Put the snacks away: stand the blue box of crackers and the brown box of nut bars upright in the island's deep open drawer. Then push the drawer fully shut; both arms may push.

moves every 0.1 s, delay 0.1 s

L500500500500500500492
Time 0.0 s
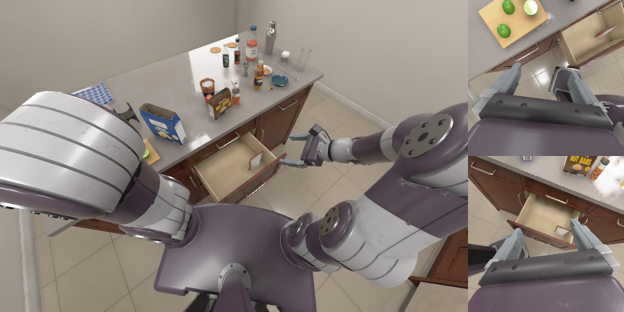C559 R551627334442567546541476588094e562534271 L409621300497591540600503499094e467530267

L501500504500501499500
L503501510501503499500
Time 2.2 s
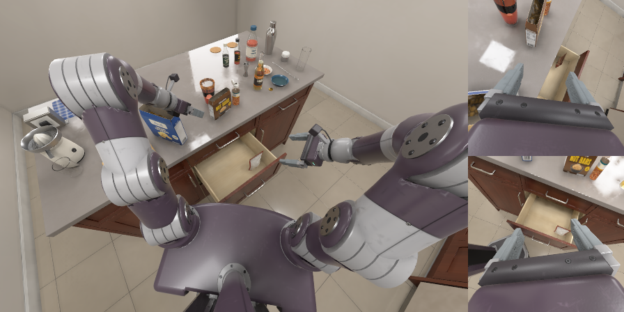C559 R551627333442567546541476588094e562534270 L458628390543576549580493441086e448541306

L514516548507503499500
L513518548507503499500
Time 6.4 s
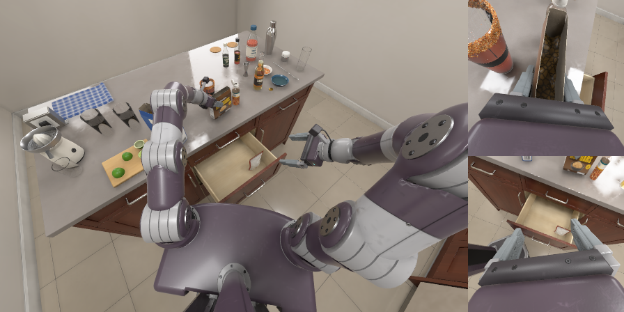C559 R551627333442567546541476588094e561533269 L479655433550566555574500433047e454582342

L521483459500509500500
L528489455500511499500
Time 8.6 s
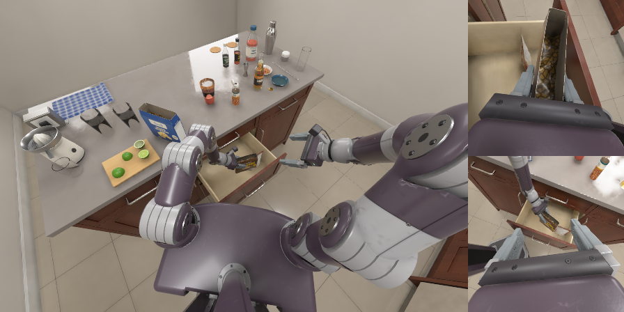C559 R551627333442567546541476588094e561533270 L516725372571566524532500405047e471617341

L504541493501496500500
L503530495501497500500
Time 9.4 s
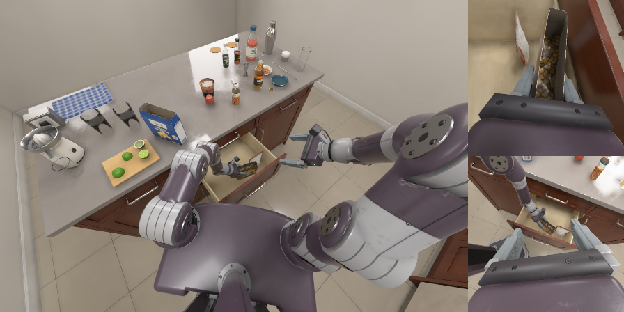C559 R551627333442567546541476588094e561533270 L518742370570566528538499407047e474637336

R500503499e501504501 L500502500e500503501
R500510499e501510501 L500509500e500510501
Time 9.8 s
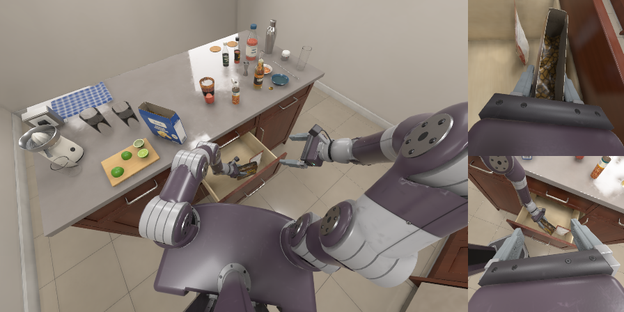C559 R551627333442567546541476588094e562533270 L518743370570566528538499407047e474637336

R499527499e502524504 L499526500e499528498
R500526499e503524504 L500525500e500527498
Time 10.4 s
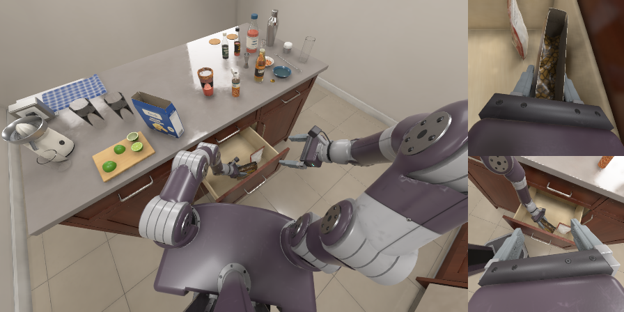C559 R551628333442567546541476588094e562533271 L518744370570566528538500407047e474638336

R500521499e500523500 L500520500e500521501
R500521499e500523500 L500520500e500522500
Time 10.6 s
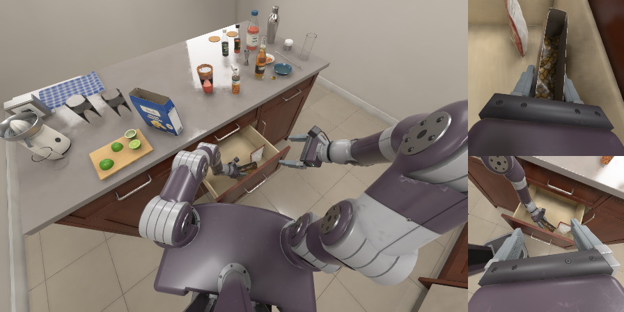C559 R551628333442567546541476588094e562533271 L518744370569566528538500407047e474638336

R499520499e499522499 L500520499e500521500
R499517499e498521497 L499516499e500517502
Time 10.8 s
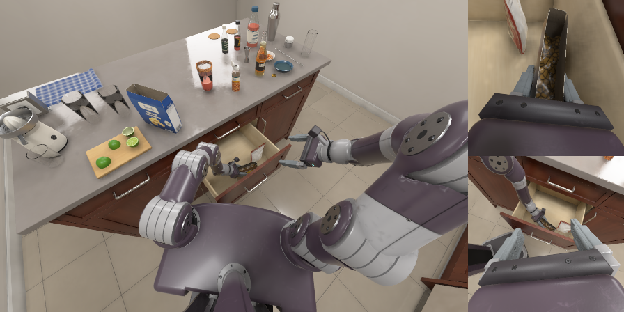C559 R551628333442567546541476588094e562533271 L518744370569566528538500407047e474638336

R499510499e498515496 L499509499e500510502
R500503499
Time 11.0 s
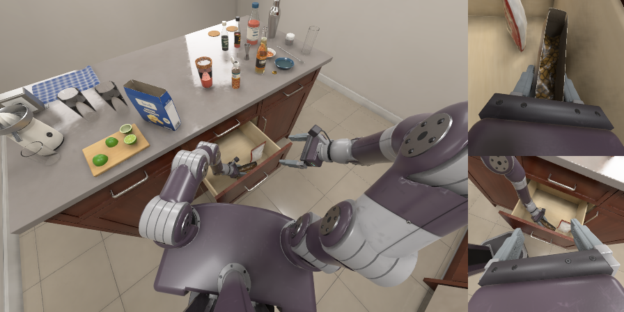C559 R551627333442567546541476588094e562533271 L518743370569566529538500408047e474637336

hold
L500500499
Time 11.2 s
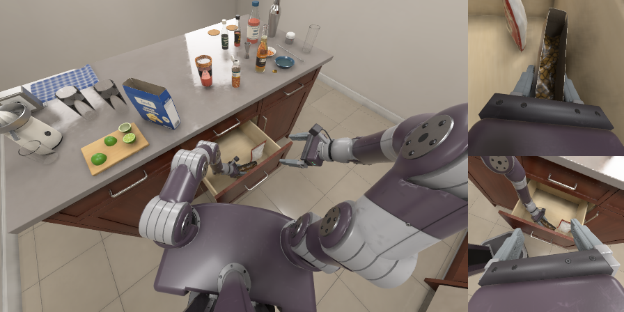C559 R551626333442567546541476588094e561534270 L518742370569566529538500407047e474637337

hold
hold
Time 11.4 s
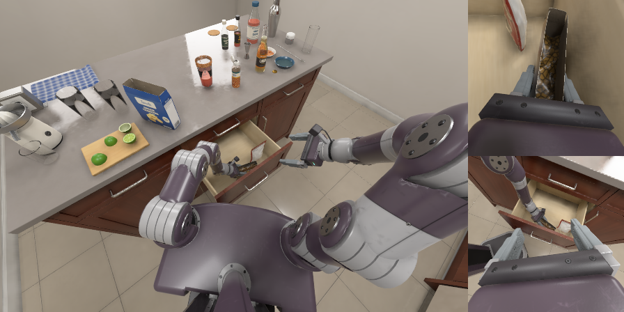C559 R551627333442567546541476588094e561534270 L518743370570566528538500407047e474637337

hold
L500502500
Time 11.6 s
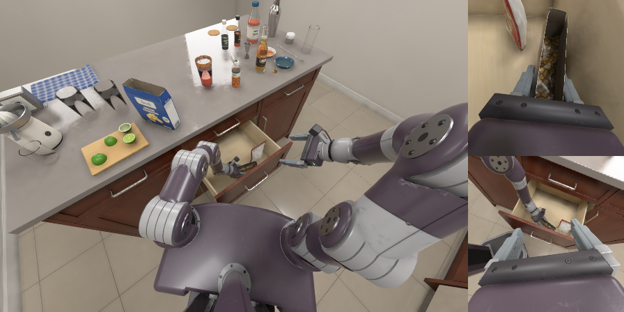C559 R551627333442567546541476588094e561534270 L518743370569566528538500407047e474637336

L500504500
L500505499
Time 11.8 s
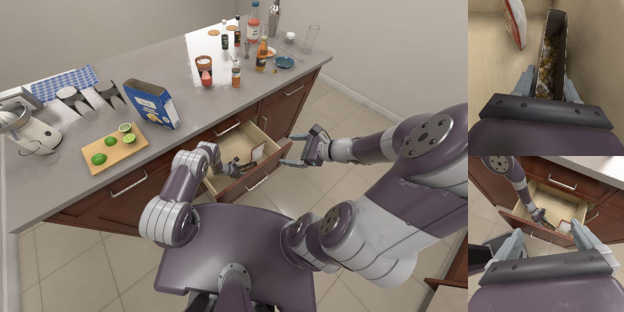C559 R551627333442567546541476588094e561534270 L518743370570566528538500407047e474638336

L499505499
L499505499
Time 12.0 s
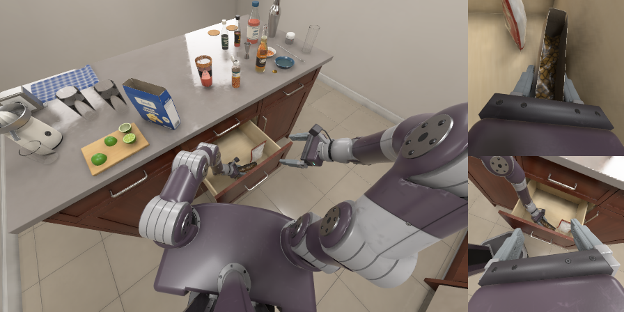C559 R551627333442567546541476588094e561534270 L518745370570566528538500407047e474639336

L499504500
L500499499
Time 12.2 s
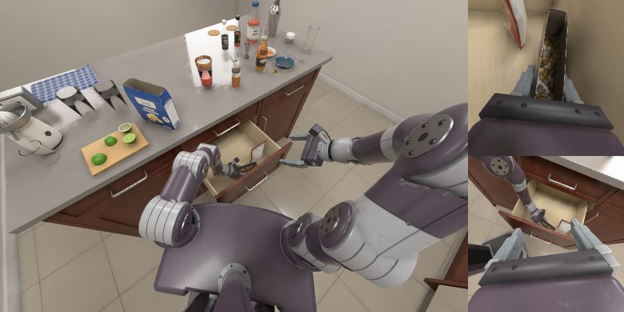C559 R551627333442567546541476588094e561534270 L518745370569566529538500407047e474640336

hold
hold
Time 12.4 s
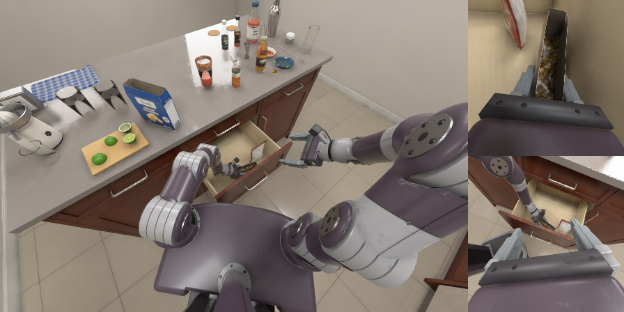C559 R551627334442567546541476588094e561534271 L518745370569566529538500407047e474641336

hold
hold
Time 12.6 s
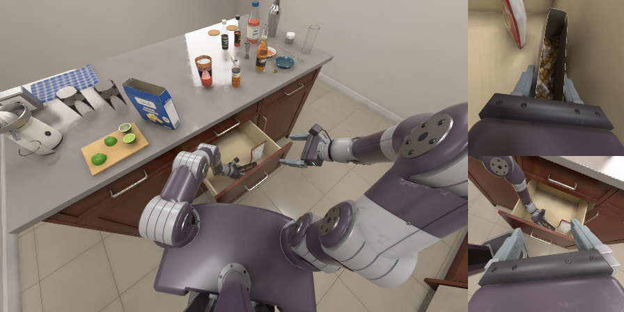C559 R551627333442567546541476588094e561534270 L518745370570566528538500407047e474640335

hold
L499499500500500500523
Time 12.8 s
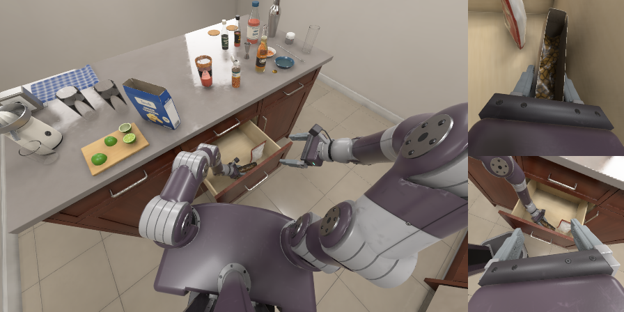C559 R551627333442567546541476588094e561534270 L518745370569566528538500407047e474640336

hold
hold
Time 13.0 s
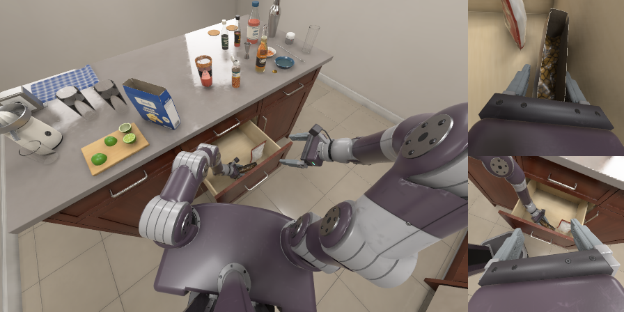C559 R551627333442567546541476588094e561534270 L518745370569566528538500407070e474640336

L500499499
L500498499
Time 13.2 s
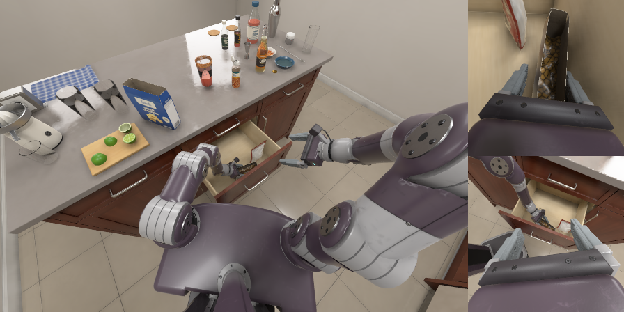C559 R551627333442567546541476588094e561534270 L518745370569566528538500407070e474640336

L499492499
L497484498
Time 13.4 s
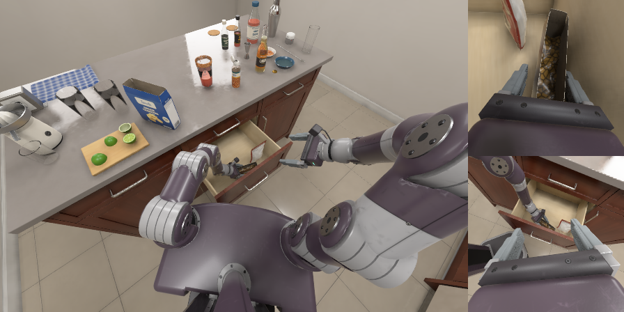C559 R551627333442567546541476588094e561534270 L518745370569566528538500407070e474640336

L494472499499499500500
L492462499497497501500
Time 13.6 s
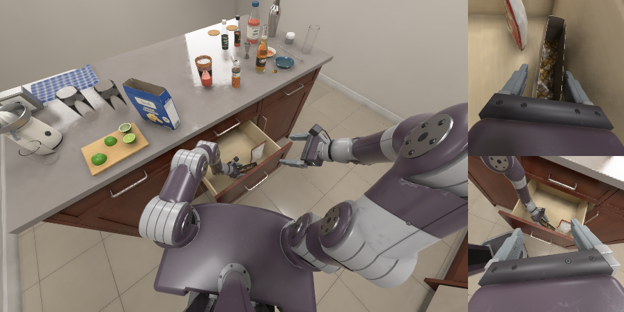C559 R551627333442567546541476588094e561534270 L517741369569566529538500408070e474637337

L488453502494493502500
L485449504490488504500
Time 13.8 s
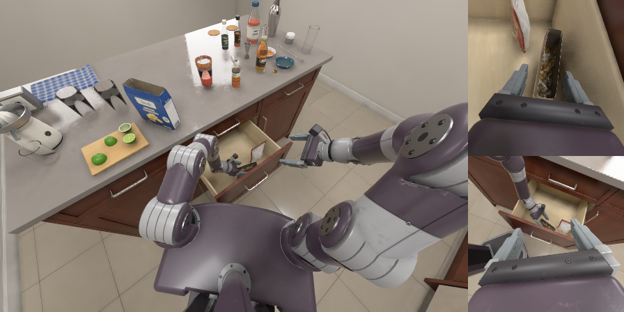C559 R551627333442567546541476588094e561534270 L515732369568568529541498409070e473628338

L483447506487483505500
L482448507486479506500
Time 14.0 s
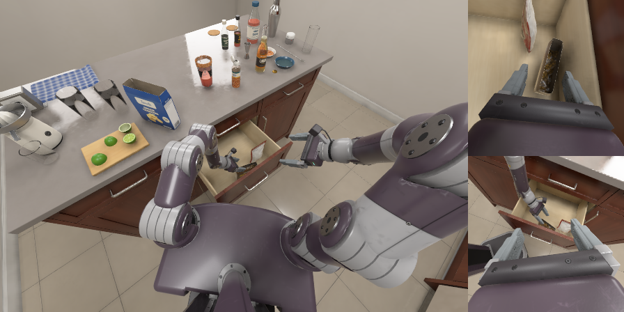C559 R551627333442567546541476588094e561534270 L512721371562572531551493414070e473615340

L481448508487477506500
L480448507487477507500
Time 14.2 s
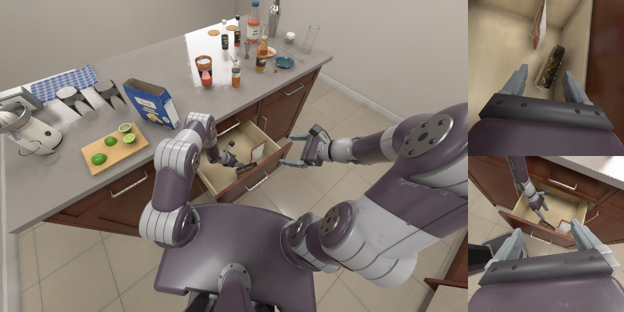C559 R551627333442567546541476588094e561534270 L508710372554577533564487424070e473601339

L479448505489476507500
L479447504490475507500
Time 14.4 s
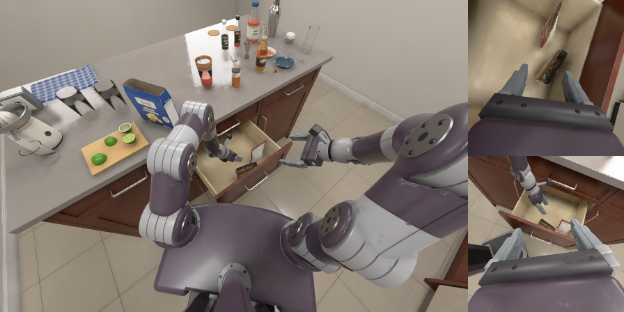C559 R551627333442567546541476588094e561534270 L503700374545583534577484438070e473588337

L479447503492475507500
L478447502493474507500
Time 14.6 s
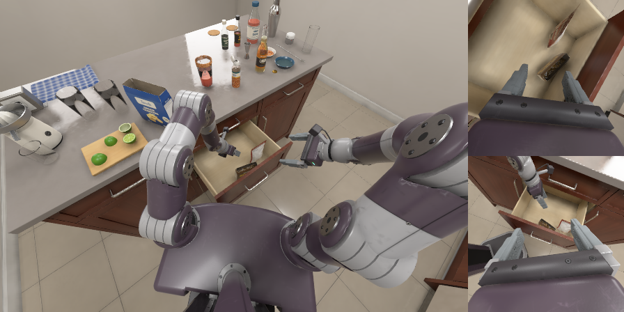C559 R551627333442567546541476588094e561534270 L499688375535587536587484454070e474576333

L477447500494474507500
L476447500496474507500
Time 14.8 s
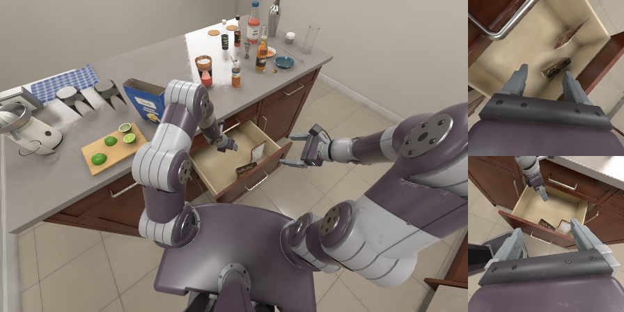C559 R551627333442567546541476588094e561534270 L494678375524589538595486472070e474565327

L475448500497474507500
L475448500498474507500
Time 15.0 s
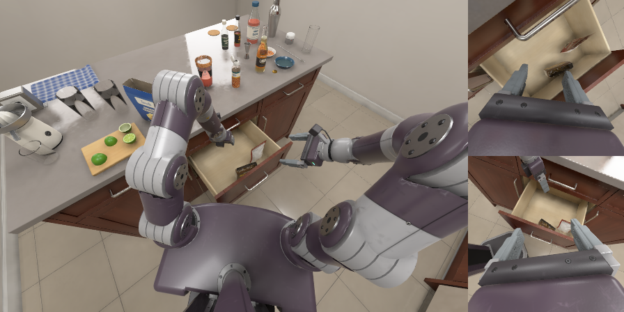C559 R551627333442567546541476588094e561534270 L489667375513591539599490490070e473556321

L473448501499474507500
L471449503501474506500
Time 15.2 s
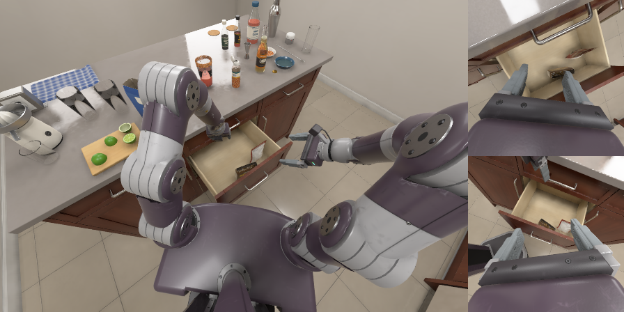C559 R551627334442567546541476588094e561534270 L484656375502592539599494509070e472548314

L468449504502474506500
L466449506503474507524
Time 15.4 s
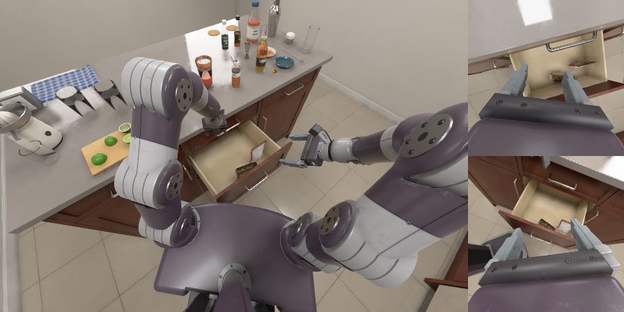C559 R551627334442567546541476588094e561534271 L478645376491591539596498527070e470543308

L465450506504475508500
L465451507505475508500
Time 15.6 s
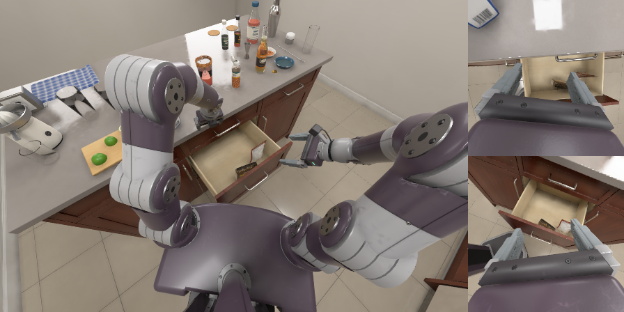C559 R551627334442567546541476588094e562534271 L471635377480590539590501544094e469540304

L464451507505475507500
L464452506506475507500
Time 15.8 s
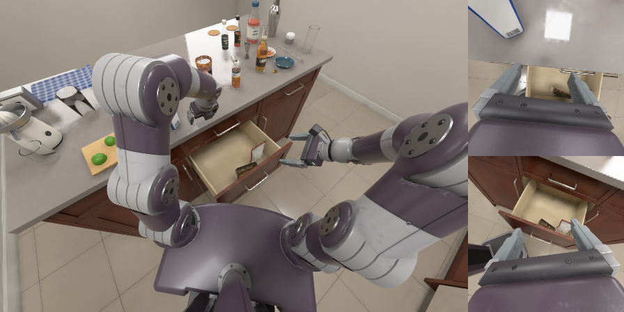C559 R551627334442567546541476588094e561534271 L463625378469587537581503559094e467538301

L462452505507475508500
L462453505507476508500
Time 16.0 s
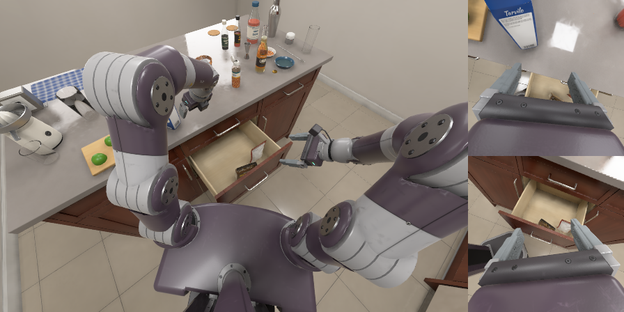C559 R551627334442567546541476588094e562534271 L456615379459584535569504573094e466537299

L464457505507478507500
L467462505507481507500
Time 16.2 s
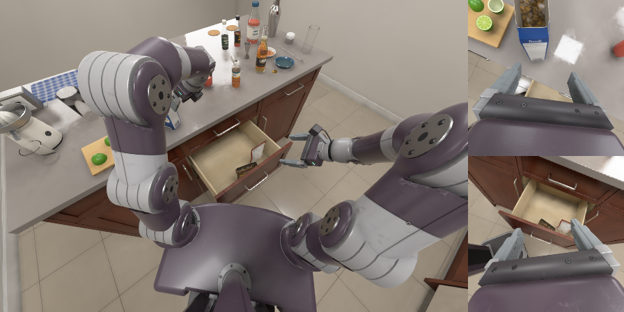C559 R551627334442567546541476588094e561534271 L448606381450581531555503583094e465536299

L475472503505486506500
L483481502503491504500
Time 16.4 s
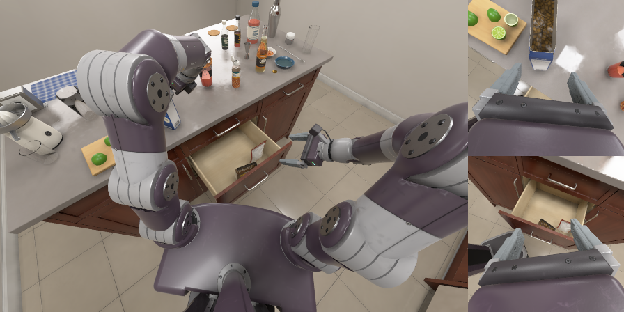C559 R551627333442567546541476588094e562534270 L442599381443577528545501590094e464536300

L491491500502495502500
hold
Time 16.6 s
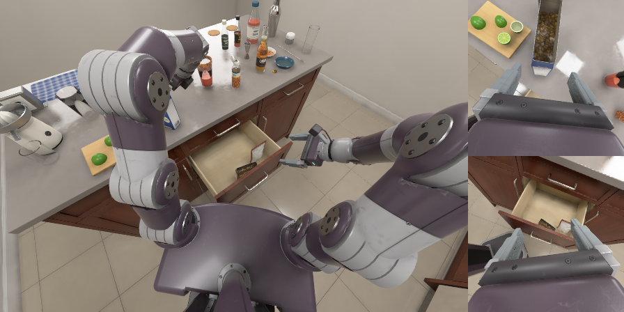C559 R551627333442567546541476588094e562534270 L439596382440576526540500592094e464537300

hold
hold
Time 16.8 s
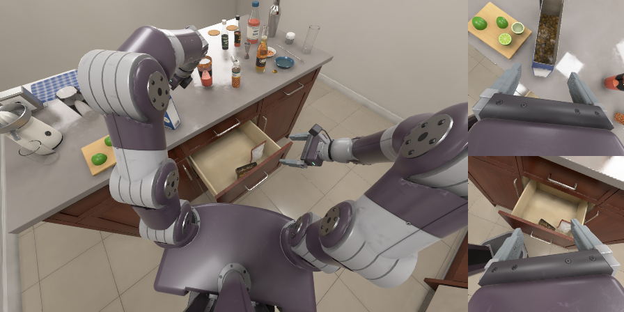C559 R551627333442567546541476588094e562534270 L439596382440575526539500592094e464537301

L496504501
L491510502
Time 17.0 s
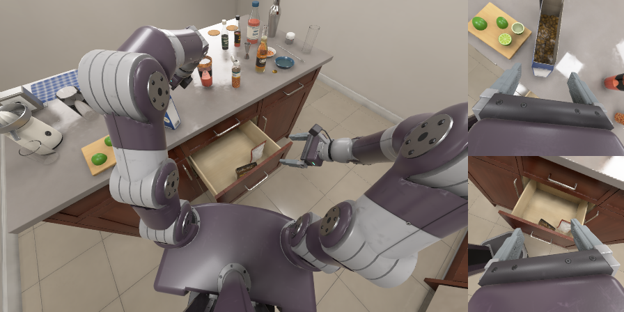C559 R551627334442567546541476588094e561534270 L438596382439575526539500592094e464537301

L485519503500499501500
L480526505
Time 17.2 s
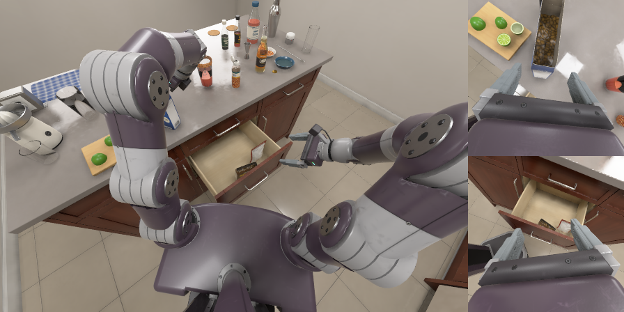C559 R551627334442567546541476588094e561534270 L436599383439575526539500592094e463537302

L478528506500499500500
L479526506501499500500
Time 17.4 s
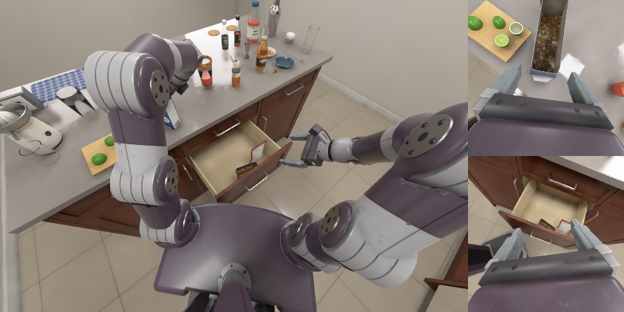C559 R551627333442567546541476588094e562534270 L432605384439575525538501593094e463539304

L481523506
L483520505500500500482
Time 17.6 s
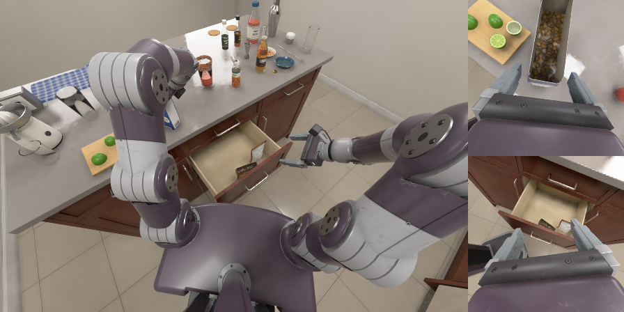C559 R551627333442567546541476588094e562534270 L427610386438575524537500593094e461540307

L487514504
L492509502
